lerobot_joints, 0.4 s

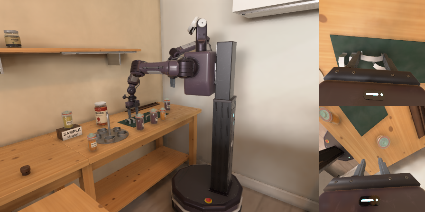R joints -27 131 35 127 -68 28 105, 391 -254 235, 0 -1 -100, 76 -65 0, 38. L joints 92 10 -117 62 -67 14 133, 578 84 34, -1 0 -100, -19 -98 0, 65. Torso joints 620. Base. Camera -374 1272 494, 50 -83 -25, -86 -50 -3
{"right_j1.pos": -26.9, "right_j2.pos": 131.2, "right_j3.pos": 35.4, "right_j4.pos": 126.7, "right_j5.pos": -67.9, "right_j6.pos": 28.5, "right_j7.pos": 105.4, "right_grip.pos": 35, "left_j1.pos": 91.8, "left_j2.pos": 10.1, "left_j3.pos": -116.9, "left_j4.pos": 61.7, "left_j5.pos": -67.0, "left_j6.pos": 14.1, "left_j7.pos": 132.8, "left_grip.pos": 59, "t1.pos": 619.8, "forward.pos": 0.0, "left.pos": 0.0, "turn_left.pos": 0.0}

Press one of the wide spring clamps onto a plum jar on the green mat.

{"right_j1.pos": -26.7, "right_j2.pos": 131.2, "right_j3.pos": 35.5, "right_j4.pos": 126.8, "right_j5.pos": -68.1, "right_j6.pos": 28.7, "right_j7.pos": 105.4, "right_grip.pos": 35, "left_j1.pos": 100.4, "left_j2.pos": 23.0, "left_j3.pos": -113.6, "left_j4.pos": 82.0, "left_j5.pos": -71.9, "left_j6.pos": 12.4, "left_j7.pos": 137.9, "left_grip.pos": 52, "t1.pos": 618.7, "forward.pos": 0.0, "left.pos": 0.0, "turn_left.pos": 0.0}
